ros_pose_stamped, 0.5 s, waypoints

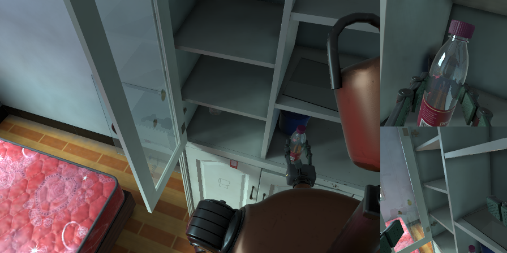R 362 -86 1579, 53 85 -7, 85 -52 11, 138. L 583 105 1116, 96 25 -13, 25 -97 0, 55. Camera -264 126 2228, 56 29 -78, 37 -92 -8
right_pose: {position: {x: 0.3624, y: -0.0858, z: 1.5789}, orientation: {x: -0.619, y: -0.389, z: -0.614, w: 0.297}}
right_gripper: {position: 0.1380}
left_pose: {position: {x: 0.5833, y: 0.1047, z: 1.1157}, orientation: {x: -0.747, y: -0.095, z: -0.653, w: 0.084}}
left_gripper: {position: 0.0545}

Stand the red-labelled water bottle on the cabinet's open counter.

right_pose: {position: {x: 0.3622, y: -0.0858, z: 1.5789}, orientation: {x: -0.619, y: -0.389, z: -0.614, w: 0.297}}
left_pose: {position: {x: 0.6612, y: 0.0407, z: 1.1097}, orientation: {x: -0.752, y: -0.036, z: -0.657, w: 0.033}}
left_gripper: {position: 0.0513}
